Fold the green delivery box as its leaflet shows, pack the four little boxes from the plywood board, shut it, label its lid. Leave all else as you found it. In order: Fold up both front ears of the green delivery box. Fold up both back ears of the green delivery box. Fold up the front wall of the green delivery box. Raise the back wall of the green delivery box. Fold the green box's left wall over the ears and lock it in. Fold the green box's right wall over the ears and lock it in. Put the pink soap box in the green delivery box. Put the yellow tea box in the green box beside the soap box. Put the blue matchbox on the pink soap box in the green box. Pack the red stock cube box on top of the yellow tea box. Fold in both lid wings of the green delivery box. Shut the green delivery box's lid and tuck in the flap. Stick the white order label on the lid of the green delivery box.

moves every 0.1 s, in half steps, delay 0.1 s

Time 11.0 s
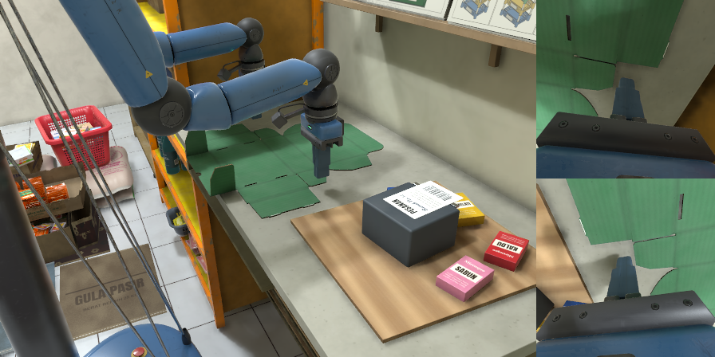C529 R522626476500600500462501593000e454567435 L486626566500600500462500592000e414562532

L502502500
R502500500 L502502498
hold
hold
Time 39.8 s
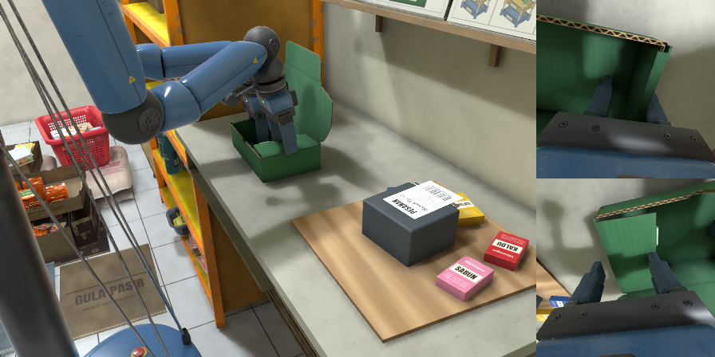C529 R504618496516599503465503594068e442569435 L488633540501600500466500594040e410564523

R505522493473502505500
R506522491469502505500
R506520489469502505500
R507518485471504505500
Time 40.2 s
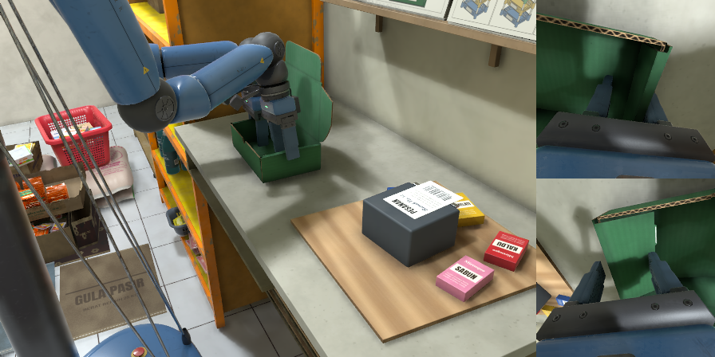C529 R505622494512597480466523591068e448567443 L488633540501600500466500594040e410564523

R509520483479502503500
R509522483490500500500
R506516489
hold
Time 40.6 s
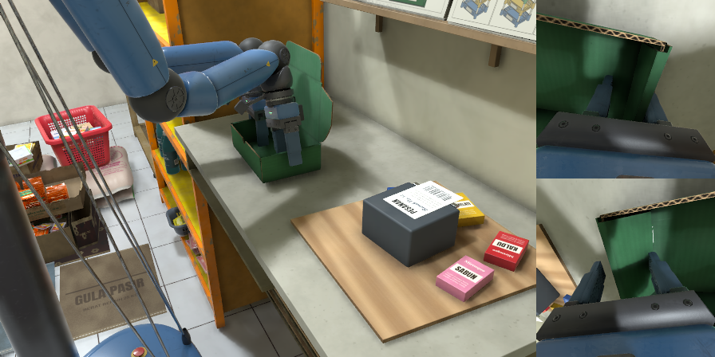C529 R506626491511595471467531589067e450565446 L488633540501600500466501594040e411564523

hold
R502504500500500500460
R502504500500500500460
R502504500500500500460
hold
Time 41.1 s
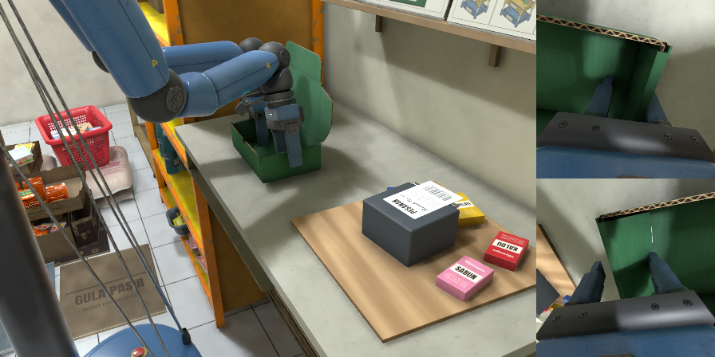C529 R506626491511595471467531589063e450566446 L488633539501600500466501594040e410564523

R502502498500500500460
R502500498500500500472
hold
R500502500
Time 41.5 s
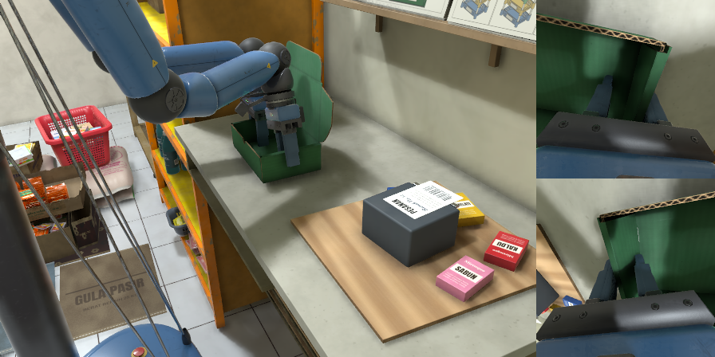C529 R506626490511595471467530589028e450566446 L488633539501600500466501594040e411564523

hold
hold
hold
hold
R499506506494500497497
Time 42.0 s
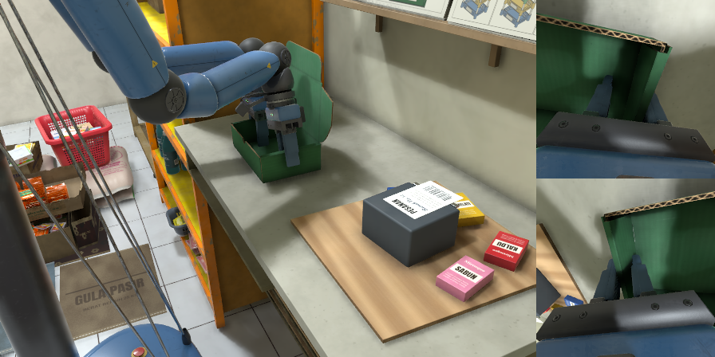C529 R507626490511595471467531589022e450566445 L488633539501600500466500594040e411564523

R499506504489500496500
R499506504487500496500
R499508504485500493507
R499508504483500493500
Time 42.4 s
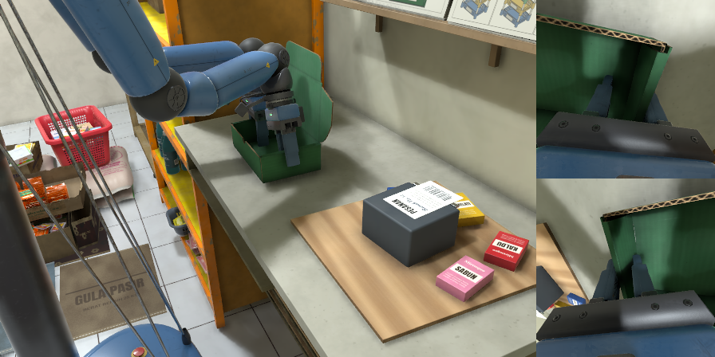C529 R507626490513593466468537587024e451565448 L488633539501600500466500594040e411564523

R499508504483500493507
R499506504489500496500
R499506506492500497507
hold
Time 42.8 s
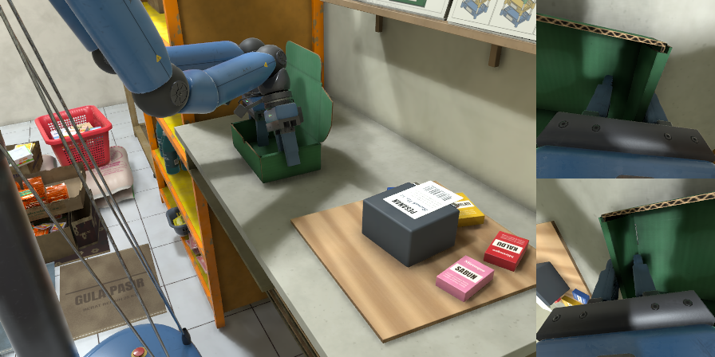C529 R507626489515590460469543585026e451564450 L488633539501600500466500594040e411564523

hold
hold
hold
R499504504498500500500
R499500504500500500516
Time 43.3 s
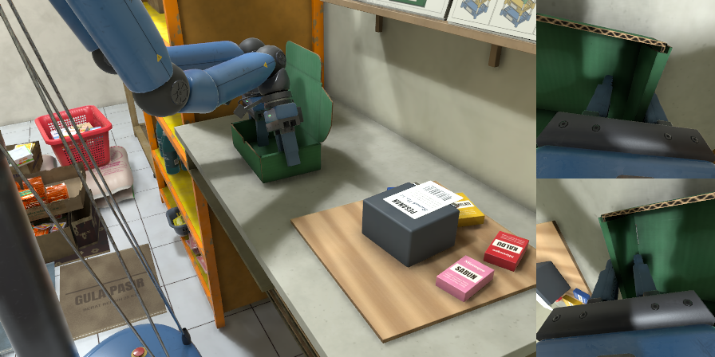C529 R507626489516590459469544584027e451564450 L488633539501600500466500594040e411564523

hold
hold
hold
hold
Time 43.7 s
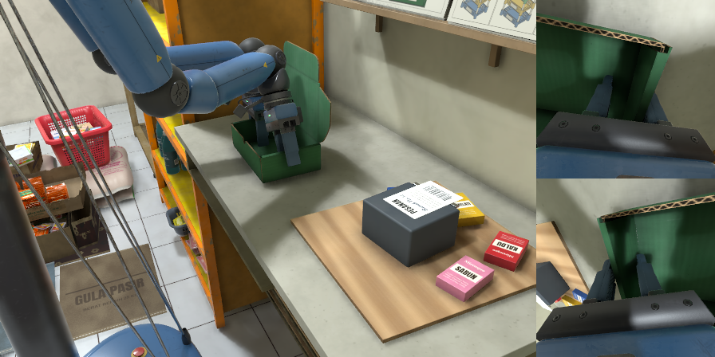C529 R507626490516590459469544584043e451564450 L488633539501600500466501594040e410564523

L498512502502498502500
R502498500502500500500 L498510502
R500482502518498501500 L498500502
R495464505534496502500 L498482502
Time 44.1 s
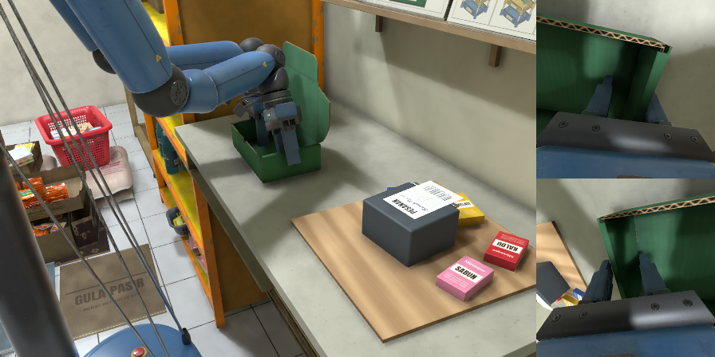C529 R507624490516592464468539586043e450565447 L488633540500600499466501594040e410564523

R491454507542496503500 L497436506
R489448506540498503500 L492398513500502500500
R491434505524498500500 L483406530498516498500
R497430495 L478430547499534496500
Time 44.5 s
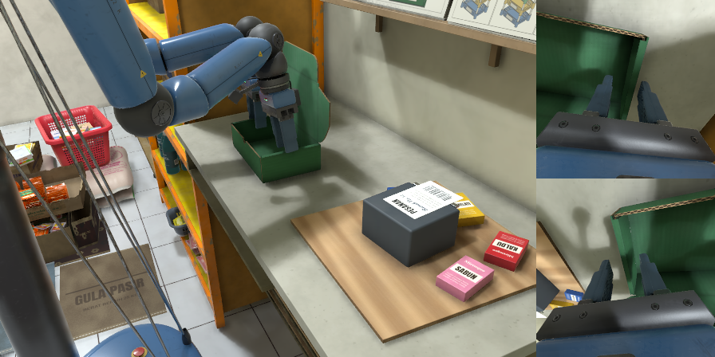C529 R505612491515598490466514593043e445569438 L486616543501600499470501595040e409565523

R518456454 L476456555497550495500
R538486409500500502524 L478472555493558495497
R548500386 L485476552493562493500
R554502383 L492474549495562493500
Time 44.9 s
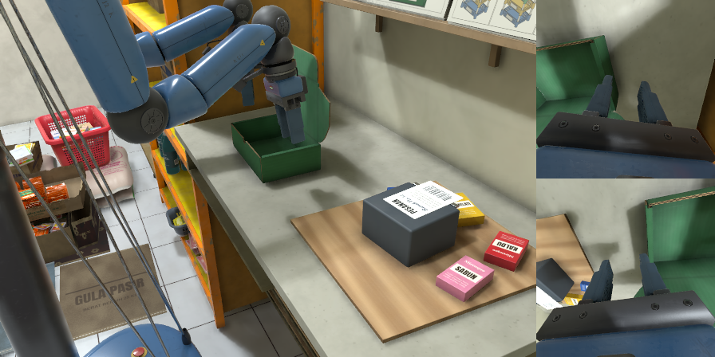C529 R511606475514599491465513593043e443570432 L482608555504600494512506599037e407565528

R562502387502494500500 L504470545495564493497
R570502396504486501500 L522466538495564491500
R574502399504484501500 L537468531495562493497
R576502401504484501500 L547472522493562493500
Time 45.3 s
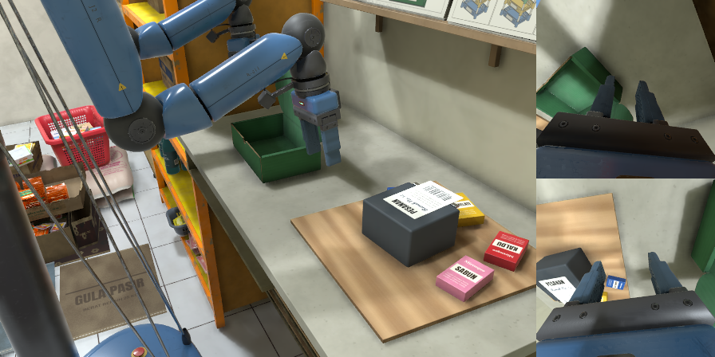C529 R526606451514599496458510590067e446570427 L486601563505599487557508582031e414561535

R578502402506482501500 L555472513493564493500
R576502399506482501500 L553472509495562493500
R576500397506484501500 L550474506495558493500
R574498399506484501500 L542478505495550493500
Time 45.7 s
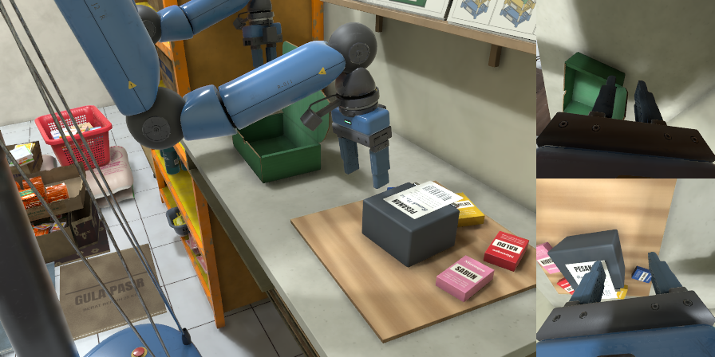C529 R543606430513599503446504584067e458567423 L497596566502598480588508546031e426552541

R574498399506484501500 L524486504497530495500
R574500401506484501500
R574498401504488501500
R571502403
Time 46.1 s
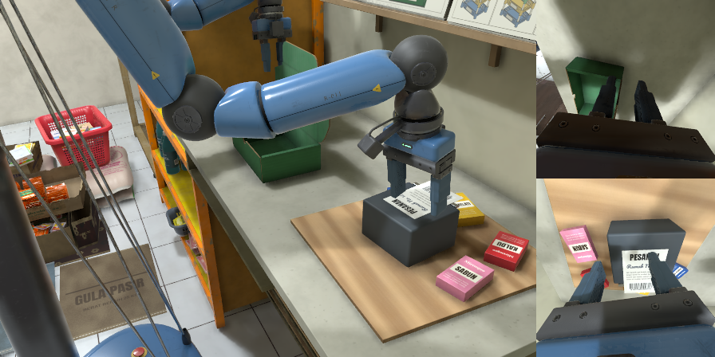C529 R559606408511599509437500577067e475559415 L501594566501598478594507534031e430549543

R561530415
R548556435
R526542464
hold
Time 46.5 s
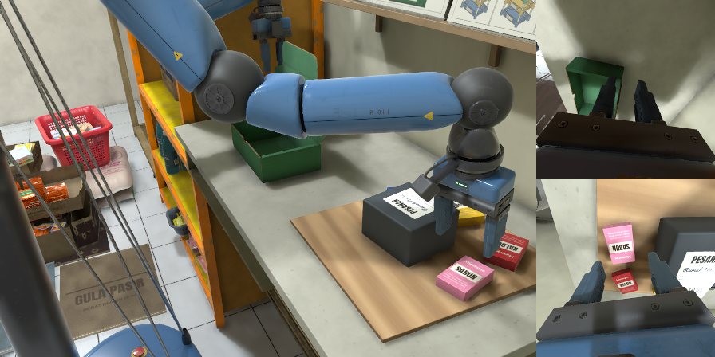C529 R569614393510599509436499577067e486551407 L501594566501598478594507534031e430549543

hold
hold
hold
R500502500500498500500
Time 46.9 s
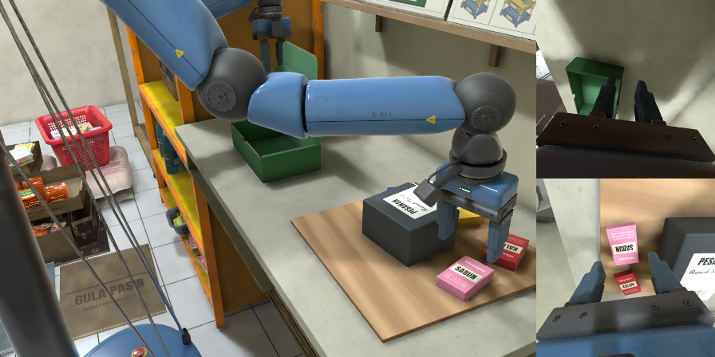C529 R569614393511599509437500577067e486551408 L500594567501598478594507534031e430549543

hold
R500500498500500500500
hold
hold
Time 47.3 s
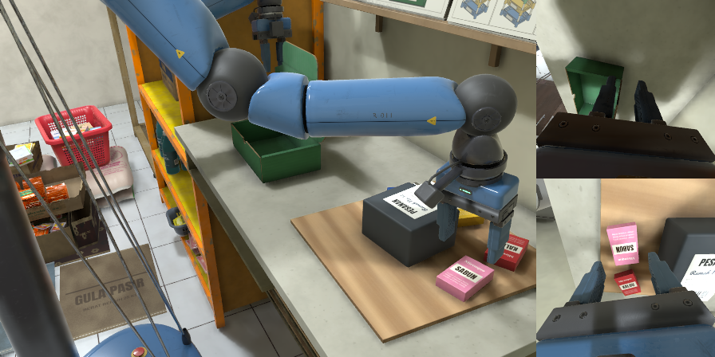C529 R570614393511599509436500577067e486551408 L501594566501598478594507534031e430549543

hold
R498528502500504500500 L500498500
R499556504500508500500
R499560504500508500500
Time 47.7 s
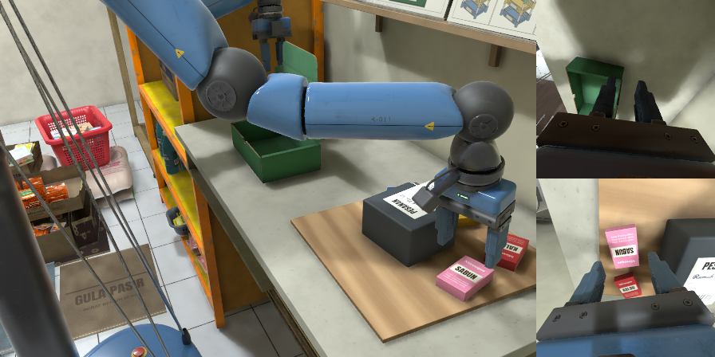C529 R569621394511599508438500579067e486551408 L501594566501598478594506534031e430549543

R502550502500504500486
R500540500
R498530500
R498516500
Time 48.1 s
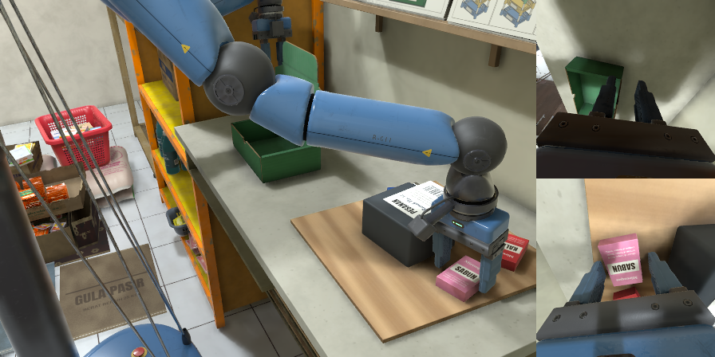C529 R569630394511599508440500580067e488549407 L501594566501598478594507534031e430549543

hold
R500498500
hold
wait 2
R500500500500500500497
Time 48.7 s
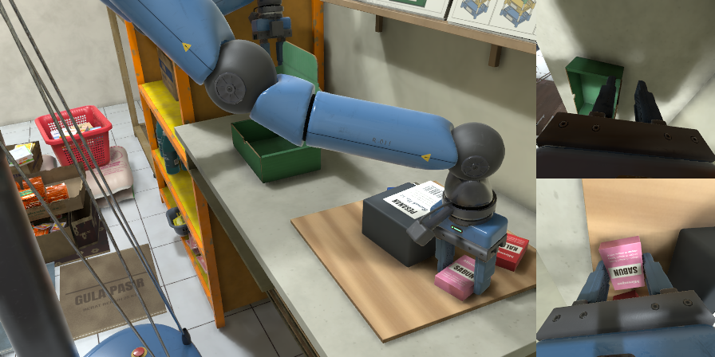C529 R569631394511599508440500580053e489548407 L501594566501598478594507534031e430549543

R500500500500500500496
hold
hold
R500470500
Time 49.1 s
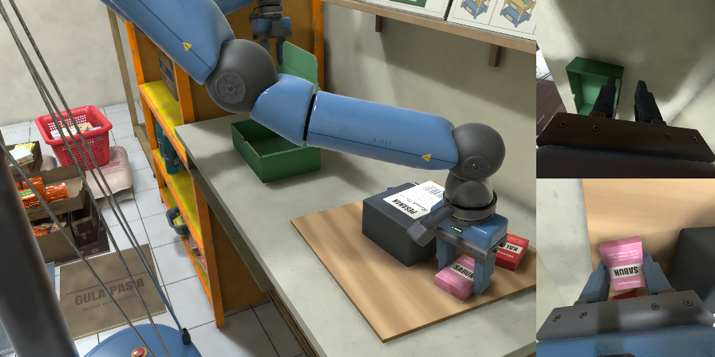C529 R569631394511599508440500580050e489548407 L501594566501598478594507534031e430549543

R500422500
R492392509
R477394529
R458420554
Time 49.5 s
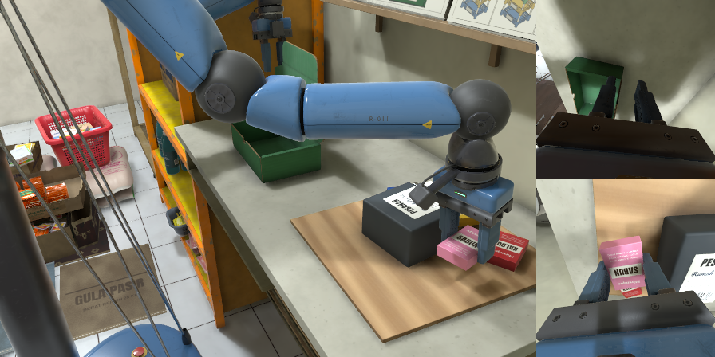C529 R568611396511599508440500580050e483554410 L501594566501598478594507534031e430549543

R438462579
R427492597500504500500
R424500603500508500500
R424502603502510502500
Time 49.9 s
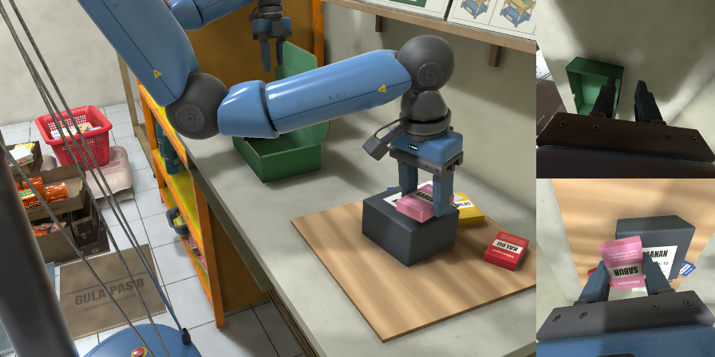C529 R553606416512599507442501582050e468563418 L501594566501598478594507534031e430549543

R422502602502512502500
R422502602502512500500
R422502602502512500500
R422502602502512502500
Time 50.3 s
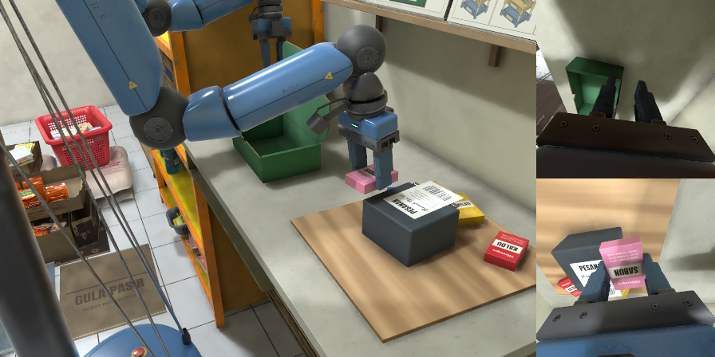C529 R536606438513599507450501587050e452568424 L501594566501598478594507534031e430549543

R424502603500512502500
R424502603500512500500
R424500603502512500500
R427500605502512500500
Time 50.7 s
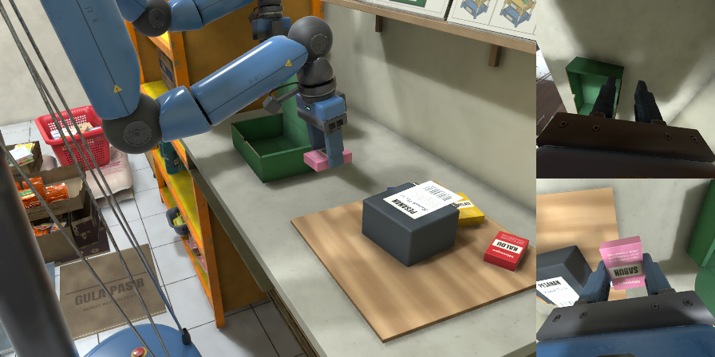C529 R520606461513599505458501591050e442570426 L501594566501598478594507534031e430549543

R435502609502512500500
R442502614502510502500
R449500619502506502500
R455502620
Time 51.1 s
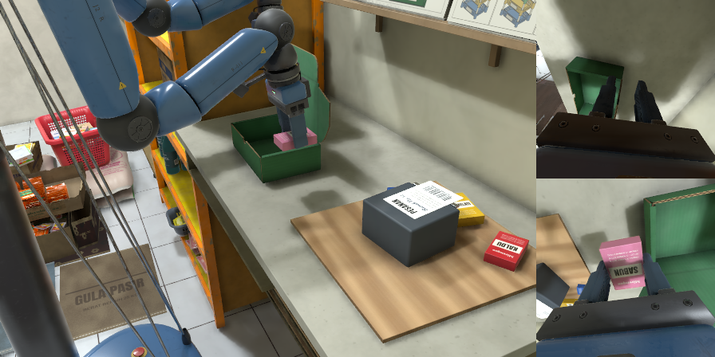C529 R507606485513599504465501594050e442570431 L501594566501598478594507534031e430549543

R461502621502502500500
R465500624
R467500624
R468512618
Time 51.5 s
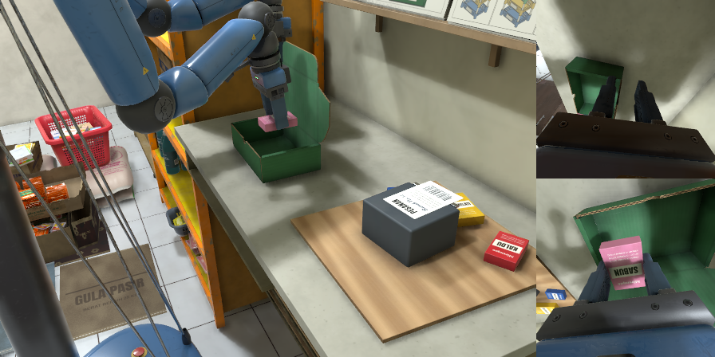C529 R499606512514599504466501594050e447566445 L501594566501598478594507534031e430549543

R473540601
R480570572
R490594535
R497596508
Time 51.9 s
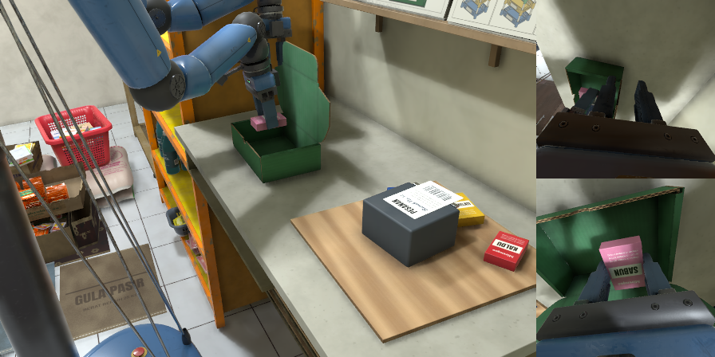C529 R495621528513599504466501594050e448563455 L501594567501598478594507534031e430549543

R500576500
R500548500
R500520500
hold
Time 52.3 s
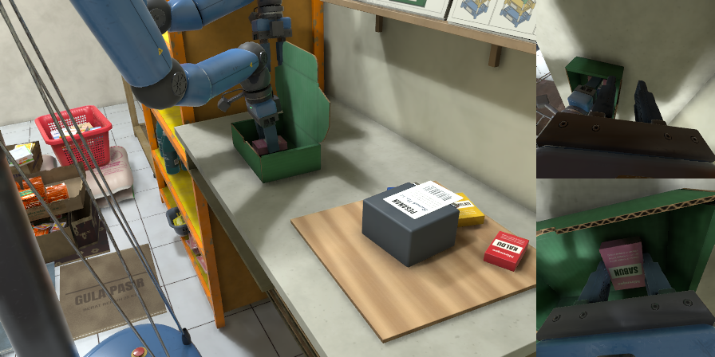C529 R495632528513599505466500594050e449563455 L501594566501598478594507534031e430549543

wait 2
R498500498500500500512
hold
R500500500
hold
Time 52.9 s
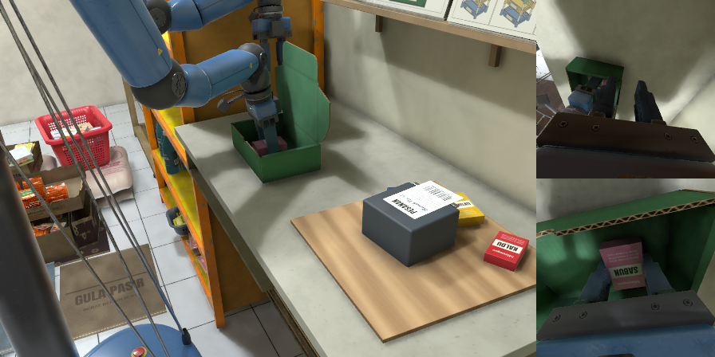C529 R495632527513599505466500594054e449563455 L501594566501598478594507534031e430549543

hold
R500500500
R500478498
R500430498
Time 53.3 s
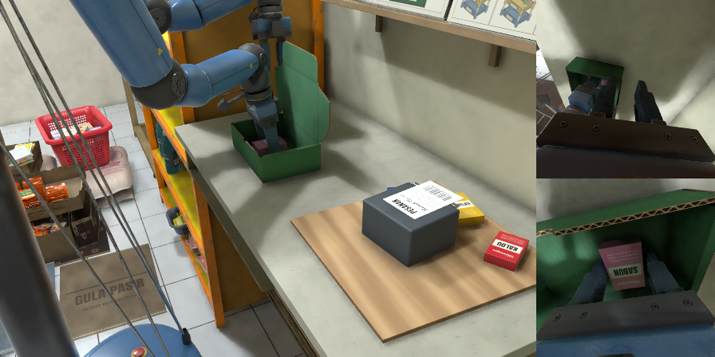C529 R495630527513599505466500594062e449563455 L501594566501598478594507534031e430549543

R503402482
R510408451
R518438420
R523470398
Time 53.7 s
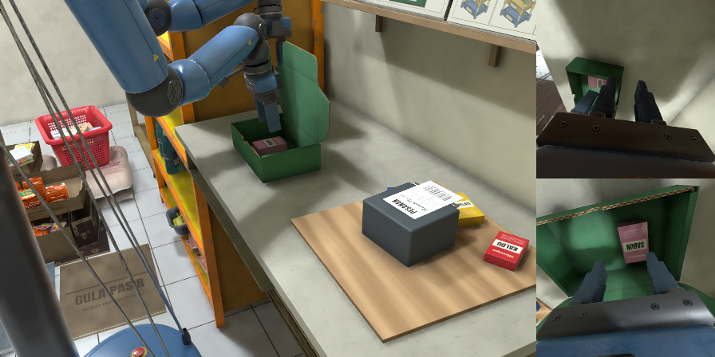C529 R497612518513599505466500594062e447566448 L501594567501598478594507534031e430549543

R527492387498500500532
R530500383498502500500
R534500384498506498500
R538500387499508496500
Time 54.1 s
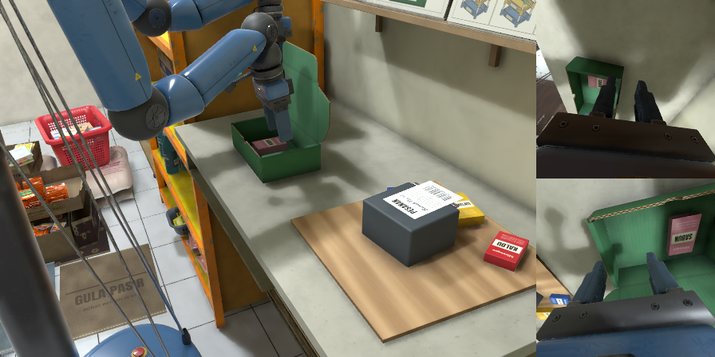C529 R504611493514599505467500595073e442570433 L501594566501598478594507534031e430549543

R543502392501510494500
R554502398501512494500
R572504413499512494500
R593508441499512494500
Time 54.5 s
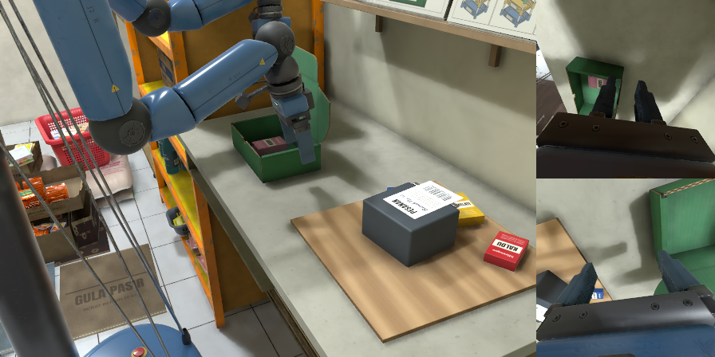C529 R516611471518598505475500597094e439571427 L500594566501598478594506534031e430549543

R609510466499510494500
R618510484499510492500
R621510492501512492500
R621510494501512492500
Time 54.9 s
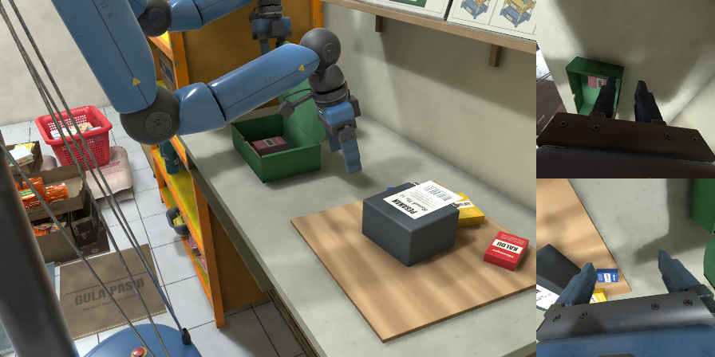C529 R541613466523597504483500599094e454567432 L501594566501598478594507534031e430549543

R621508492501512494500
R619508492501510494500
R613508481501508494500
R603506457
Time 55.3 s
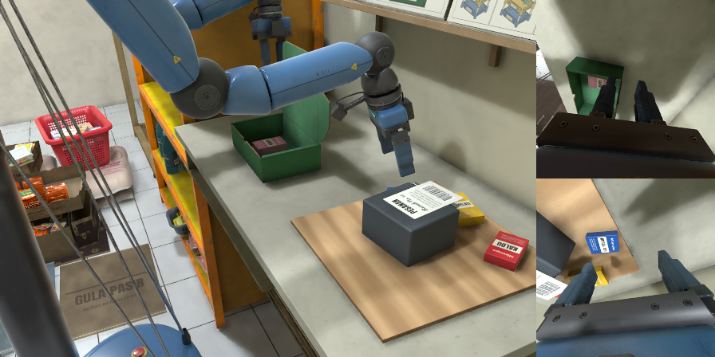C529 R566616464527596502490500600094e475558437 L501594566501598478594506534031e430549543

R586504434
R561502415
R537500415
R522498433
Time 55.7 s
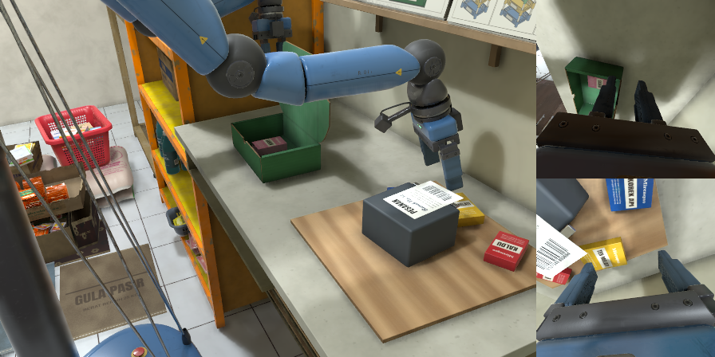C529 R581617447527596502491500600094e486551432 L501594566501598478594507534031e430549543

R511498457
R505498483
R500498498
hold
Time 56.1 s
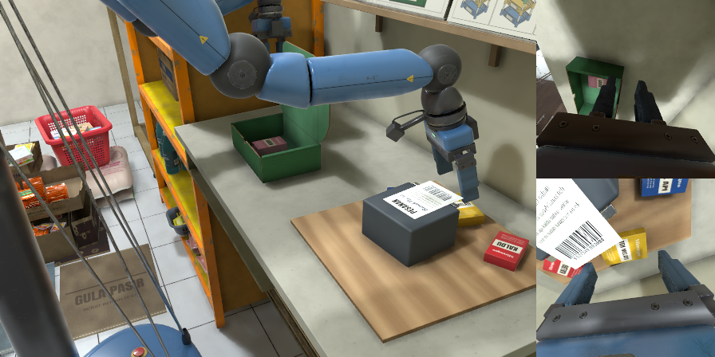C529 R582616441527596503491500600094e487551429 L501594566501598478594507534031e430549543

hold
R504518499500498500500
R511536498500496500500
R513540498500496500500
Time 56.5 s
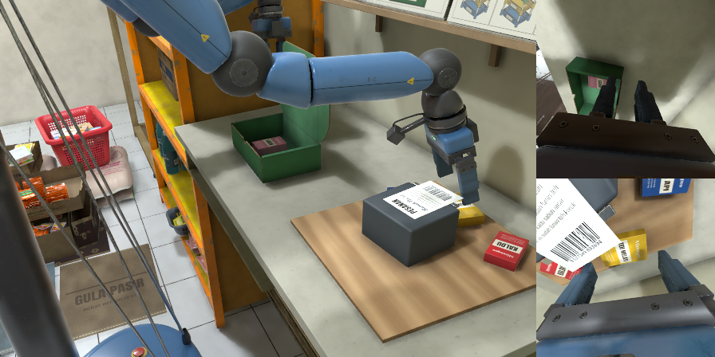C529 R583620441527596503489500599094e489549429 L501594566501598478594507534031e430549543

R512538500
R510532502
R508526501500500500493
R506522501
